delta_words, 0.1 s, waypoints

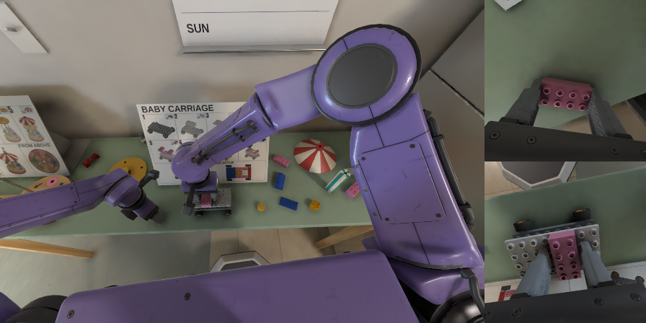R -118 544 225, 0 100 0, -100 0 -5, 44. L -306 601 185, 0 100 -1, 83 -1 -56, 63. Base. Camera 618, 0 83 55, 100 0 0

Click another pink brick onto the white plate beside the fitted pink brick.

R right 0 ccw 1 L right 0 tipaway 0 close 11 B500500500
